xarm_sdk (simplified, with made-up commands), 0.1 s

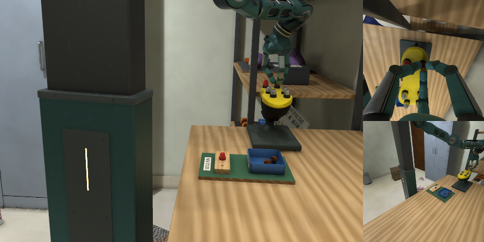R 487 -366 1016, 8 -7 -99, -17 -98 5, 11, tips 0 -14 153, 12 7 152, -13 7 153. Base. Camera -880 -432 1207, 93 28 -25, 29 -96 1
arm.set_servo_cartesian([486.8, -366.4, 1015.8, 176.9, -5.1, -9.7])
arm.set_gripper_position(65)
arm.move_thumb(0.0, -13.6, 153.3)
arm.move_index(11.9, 6.9, 152.5)
arm.move_middle(-12.6, 7.3, 153.0)
base.move(0.0, 0.0, 0.0)

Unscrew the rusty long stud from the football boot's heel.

arm.set_servo_cartesian([486.0, -367.5, 1014.8, 178.2, -5.8, -26.1])
arm.set_gripper_position(88)
arm.move_thumb(0.0, -16.1, 152.4)
arm.move_index(14.4, 7.9, 151.4)
arm.move_middle(-15.1, 8.8, 152.0)
base.move(0.1, 0.0, 0.0)
